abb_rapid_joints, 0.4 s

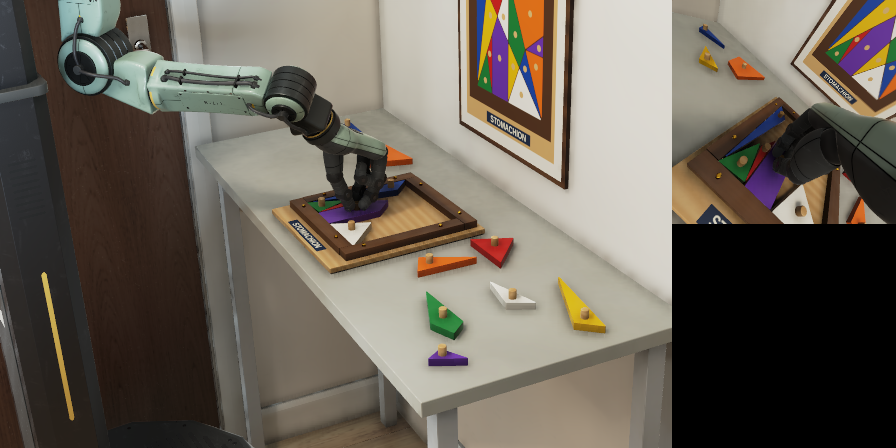R joints 47 -10 100 33 -70 -60, 408 -184 43, 1 2 -100, 99 12 1, 0, tips 21 46 148, 31 64 150, 8 66 150, -14 51 67. Torso joints 803. Base. Camera -394 -1739 834, 40 81 -43, 88 -47 -6
MoveAbsJ [47.3,-10.5,100.2,32.7,-69.6,-59.9], vmax, fine, tool0;
g_MoveTo 0.2;
Set_thumb [20.7,45.9,148.2];
Set_index [30.9,64.4,149.7];
Set_middle [8.4,66.0,149.7];
Set_ring [-14.2,51.3,67.3];
Set_torso [802.5];
Set_base [0.0,0.0,0.0];

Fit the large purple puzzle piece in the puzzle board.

MoveAbsJ [47.3,-10.4,100.2,32.7,-69.7,-59.8], vmax, fine, tool0;
g_MoveTo 2.6;
Set_thumb [20.7,44.8,148.3];
Set_index [31.1,66.2,149.6];
Set_middle [8.4,66.5,150.2];
Set_ring [-13.7,50.9,67.5];
